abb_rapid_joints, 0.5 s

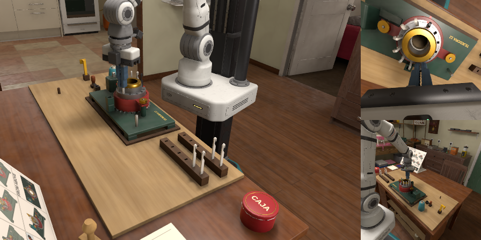R joints -2 10 122 0 49 167, 465 15 143, 0 0 -100, -26 97 0, 3. Torso joints 384. Camera 1035 734 527, -67 -55 -49, -65 75 5
MoveAbsJ [-2.2,9.5,121.9,-0.1,48.8,167.1], vmax, fine, tool0;
g_MoveTo 3.1;
Set_torso [384.0];

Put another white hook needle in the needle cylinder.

MoveAbsJ [-2.1,9.5,121.9,-0.1,48.8,167.1], vmax, fine, tool0;
g_MoveTo 13.1;
